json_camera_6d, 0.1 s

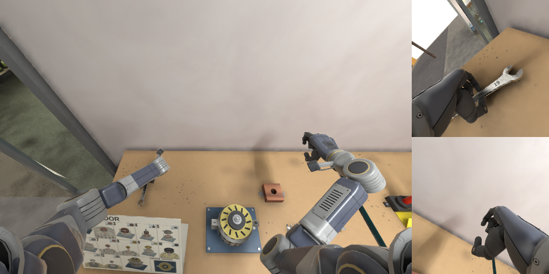R 391 48 653, 0 28 96, 1 -96 28, 17, tips 17 24 107, 17 69 108, 6 43 74, -10 40 66, -21 39 60. L -315 241 873, -2 64 77, 100 5 -1, 6, tips 17 -31 107, 18 -61 109, 6 -45 63, -10 -44 56, -22 -42 51. Base. Head 0 50. Camera 837, 0 -64 -77
{"right": {"position": [0.391, 0.048, 0.653], "rotation": [-1.000, -0.009, -0.002, 0.008, -0.961, 0.277], "gripper": 0.017, "thumb": [0.017, 0.024, 0.107], "index": [0.017, 0.069, 0.108], "middle": [0.006, 0.043, 0.074], "ring": [-0.010, 0.040, 0.066], "little": [-0.021, 0.039, 0.060]}, "left": {"position": [-0.315, 0.241, 0.873], "rotation": [0.051, -0.769, 0.638, 0.998, 0.054, -0.015], "gripper": 0.006, "thumb": [0.017, -0.031, 0.107], "index": [0.018, -0.061, 0.109], "middle": [0.006, -0.045, 0.063], "ring": [-0.010, -0.044, 0.056], "little": [-0.022, -0.042, 0.051]}, "base": [0.000, 0.000, 0.000], "head": [0.001, 0.872]}

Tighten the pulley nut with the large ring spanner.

{"right": {"position": [0.391, 0.048, 0.653], "rotation": [-1.000, -0.008, -0.002, 0.007, -0.961, 0.276], "gripper": 0.017, "thumb": [0.017, 0.024, 0.107], "index": [0.018, 0.069, 0.108], "middle": [0.006, 0.043, 0.074], "ring": [-0.010, 0.040, 0.066], "little": [-0.021, 0.039, 0.060]}, "left": {"position": [-0.315, 0.243, 0.875], "rotation": [0.051, -0.769, 0.637, 0.998, 0.054, -0.015], "gripper": 0.000, "thumb": [0.017, -0.036, 0.104], "index": [0.019, -0.052, 0.104], "middle": [0.006, -0.045, 0.063], "ring": [-0.010, -0.043, 0.057], "little": [-0.021, -0.042, 0.051]}, "base": [0.000, 0.000, 0.000], "head": [0.001, 0.871]}
